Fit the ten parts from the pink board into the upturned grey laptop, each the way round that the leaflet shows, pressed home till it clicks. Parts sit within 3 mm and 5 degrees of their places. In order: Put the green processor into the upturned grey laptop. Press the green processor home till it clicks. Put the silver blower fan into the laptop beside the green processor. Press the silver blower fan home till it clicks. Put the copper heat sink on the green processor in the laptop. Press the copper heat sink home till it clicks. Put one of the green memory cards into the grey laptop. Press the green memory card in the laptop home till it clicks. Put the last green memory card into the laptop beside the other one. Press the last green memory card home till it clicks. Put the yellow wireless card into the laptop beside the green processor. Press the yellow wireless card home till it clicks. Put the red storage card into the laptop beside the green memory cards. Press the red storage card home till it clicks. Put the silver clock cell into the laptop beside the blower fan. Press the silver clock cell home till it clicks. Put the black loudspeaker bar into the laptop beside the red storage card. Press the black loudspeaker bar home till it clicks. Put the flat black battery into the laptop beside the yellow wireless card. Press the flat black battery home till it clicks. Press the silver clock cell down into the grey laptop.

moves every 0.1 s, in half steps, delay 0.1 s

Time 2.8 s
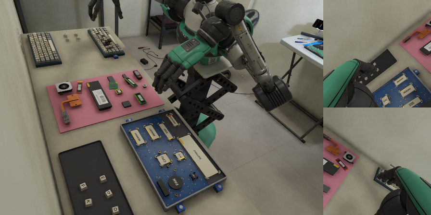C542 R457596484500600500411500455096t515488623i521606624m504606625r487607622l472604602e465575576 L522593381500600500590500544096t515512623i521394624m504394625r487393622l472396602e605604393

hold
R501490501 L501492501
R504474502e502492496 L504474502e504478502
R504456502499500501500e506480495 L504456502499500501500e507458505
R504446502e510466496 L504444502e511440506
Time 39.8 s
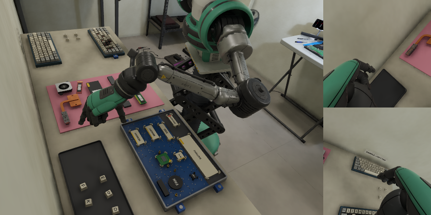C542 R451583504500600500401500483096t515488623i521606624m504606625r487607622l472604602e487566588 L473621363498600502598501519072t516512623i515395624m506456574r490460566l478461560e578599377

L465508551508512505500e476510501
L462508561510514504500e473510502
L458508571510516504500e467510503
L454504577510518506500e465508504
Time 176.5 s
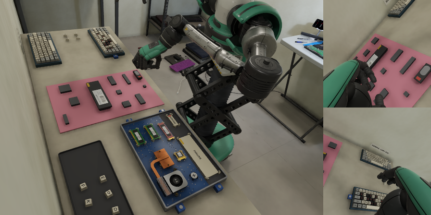C542 R478583507499600500401500483096t515488623i521606624m504606625r487607622l472604602e515566590 L501627444500600499597500525016t517474606i517432608m507456574r490460566l478461560e578581379

L461514598502466501500
L465528587500470500500e390518583
L478552562500478500500e429520562
L488566535500488500500
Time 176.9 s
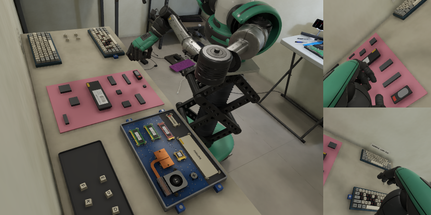C542 R478583507500600500401500483096t515488623i521606624m504606625r487607622l472604602e515566590 L493631463500600500588500547016t517474606i517432608m507456574r490460566l479461560e550585394

L496566514
L500548504
L502526501502500501500
hold
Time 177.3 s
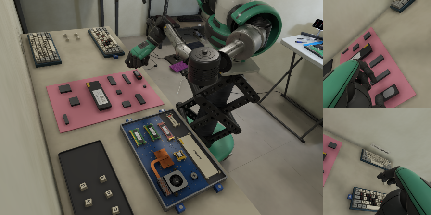C542 R478583506500600500401500483096t515488623i521606624m504606625r487607622l472604602e515566591 L492643466500600500587500550016t517474606i517432608m507456574r490460566l479461560e545590399

L500500500
hold
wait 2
L501498498
L501496498
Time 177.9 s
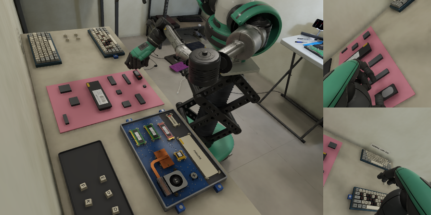C542 R478583507500600500401500483096t515488623i521606624m504606625r487607622l472604602e515566591 L492643466500600500587500550016t517474606i517432608m507456574r490460566l479461560e545590399

hold
hold
hold
L506516499
L510532499
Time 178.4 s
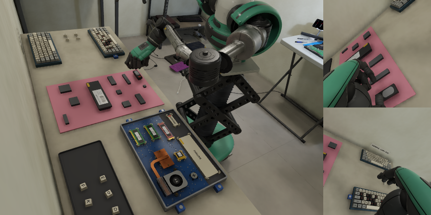C542 R478583507500600500401500483096t515488623i521606624m504606625r487607622l472604602e515566591 L492643465500600500587500550016t517474606i517432608m507456574r490460566l479461560e546591399

L510540499
L507538500
L504532500e501506503
L502524501
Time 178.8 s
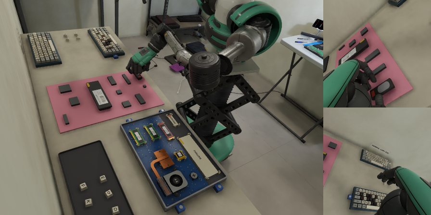C542 R478583507500600500401500483096t515488623i521606624m504606625r487607622l472604602e515566591 L493650465500600500587500550016t517474606i517432608m507456574r490460566l479461560e547594399

L500510500
hold
hold
Lt500498500i500503500
Lt500492500i501508500
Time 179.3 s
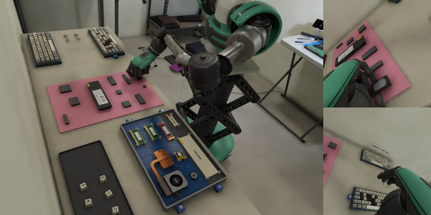C542 R478583507500600500401500483096t515488623i521606624m504606625r487607622l472604602e515566591 L494653465500600500587500550016t517474606i517432608m507456574r490460566l479461560e547594399

Lt500496500i500501499
Lt500497499i500503498m500500499r500500499l500500499
Lt501496498i501505497m500500497r500500497l501500497
Lt501494497i501507497
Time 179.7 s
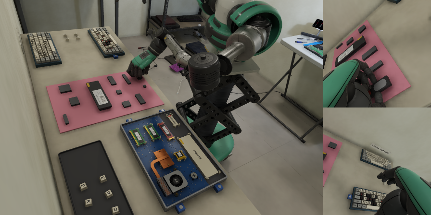C542 R478583507500600500401500483096t515488623i521606624m504606625r487607622l472604602e515566591 L494653465500600500587500550009t517470606i518436607m507456574r490460565l478461559e547594399

Li501506498m500500497r500500497l501499497
L500494500t500493498i501507498m500500497r500500497
L500486500m500500497l501500498
L500474500i501508497m500500497r500500497l500500498
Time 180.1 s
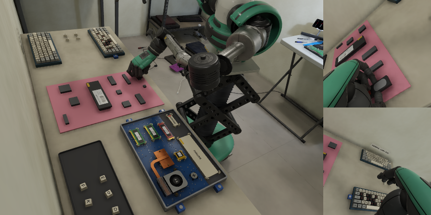C542 R478583507500600500401500483096t515488623i521606624m504606625r487607622l472604602e515566591 L494653465500600500587500550008t518469606i518436607m507456570r490460562l479460556e547594399

L502464501t500493497m500500497l500500498
L502464501
L501470498m500500497r500499497l500499498
L500482500
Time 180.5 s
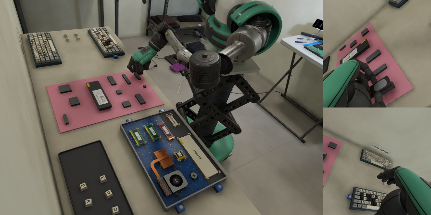C542 R478583507500600500401500483096t515488623i521606624m504606625r487607622l472604602e515566591 L494647465500600500587500550008t517469606i518436608m507456566r490460559l479460554e546592399

hold
Lm500499498r500499499l500499499
hold
L501496498
L501480498r500498499
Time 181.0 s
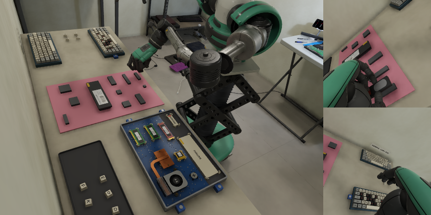C542 R478583507500600500401500483096t515488623i521606624m504606625r487607622l472604602e515566591 L494645465500600500587500550009t517469606i518436608m507455563r490458557l478459551e546591398

L501456498
L503430495500508500500e505466489
L506416487498518499500e517456476
L515430472500538500500e551464452
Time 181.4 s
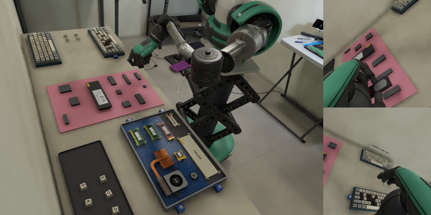C542 R478583507500600500401500483096t515488623i521606624m504606625r487607622l472604602e515566591 L494637465500600500588500548009t517469606i518436608m507455563r490457556l478458551e547588397

L522458457500554500500e585476430
L527484449500564500500e608488428
L527494449502568501500e618490439
L529500450503568499500
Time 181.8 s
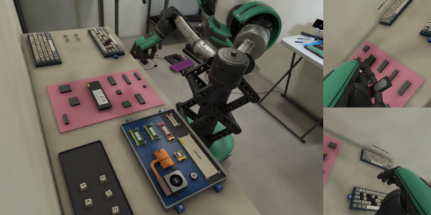C542 R478583506500600500401500483096t515488623i521606624m504606625r487607622l472604602e515566591 L499627456500600500600500510009t517469606i518436608m507455563r490457556l478458551e568581382

L529502450501568498500
L529500450501568498500
L527500449500568500500
L525500448502568501500
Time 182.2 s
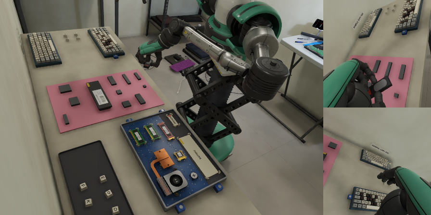C542 R478583507500600500401500483096t515488623i521606624m504606625r487607622l472604602e515567591 L504627447501600500595499468009t517469606i518436608m507455563r490457556l478458551e585580377

L527500449503568499500
L527500449501568498500
L526500450501570498500
L528502451501570498500
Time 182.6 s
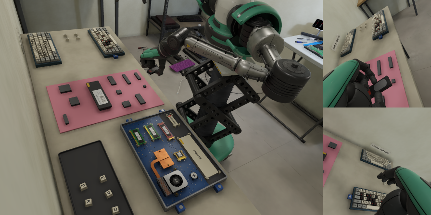C542 R478583507500600500401500483096t515488623i521606624m504606625r487607622l472604602e515567590 L510627435501600501565500424009t517469606i518436608m507455563r490457556l478458551e597579376

L528502451499570497500
L528500451499570497500
L528500451499570497500
L528500451499568497500
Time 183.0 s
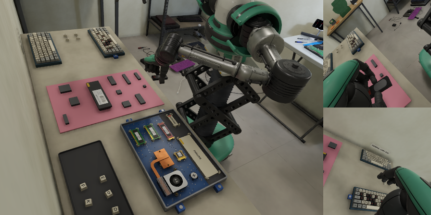C542 R478583507500600500401500483096t515488623i521606624m504606625r487607622l472604602e515567590 L516627425502600501521500402009t517469606i518436608m507455563r490457556l478458551e595580376

L528502451499568497500
L528502451499570497500e468496502
L528502451498570496500e467496503
L528498451497570498500
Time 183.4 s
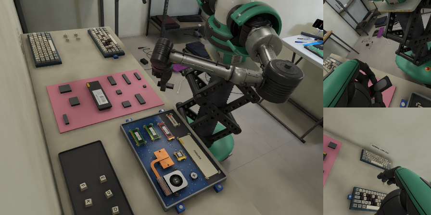C542 R478583507500600500401500483096t515488623i521606624m504606625r487607622l472604602e515567590 L521627416502600500479501402009t517469606i518436608m507455563r490457556l478458551e591580376

L529500450497570498500
L529500450497570498500
L528504451496568495500
L524524458496560495500
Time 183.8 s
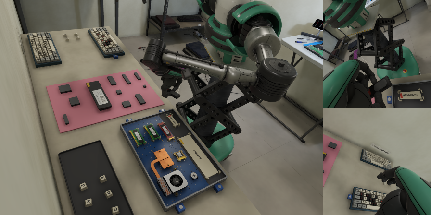C542 R478583507500600500401500483096t515488623i521606624m504606625r487607622l472604602e515567590 L526627406502600499436500424009t517469606i518436608m507455563r490457556l478458551e587580377

L519546465497548498500
L514564478498532499500
L507570488498516499500
L502564497
